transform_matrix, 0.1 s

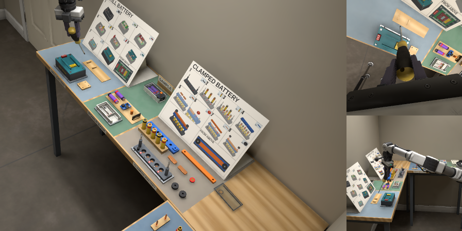R 822 -12 229, 10 -11 -99, 63 -76 16, 32. Base. Camera 144 -1223 1111, 56 46 -69, 74 -65 17
matrix: 0.770 0.629 0.105 0.822 0.638 -0.762 -0.115 -0.012 0.008 0.155 -0.988 0.229; gripper: 0.032
base: 0.000 0.000 0.000

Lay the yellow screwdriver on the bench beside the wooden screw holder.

matrix: 0.809 0.544 0.222 0.815 0.569 -0.820 -0.065 -0.037 0.146 0.179 -0.973 0.212; gripper: 0.000
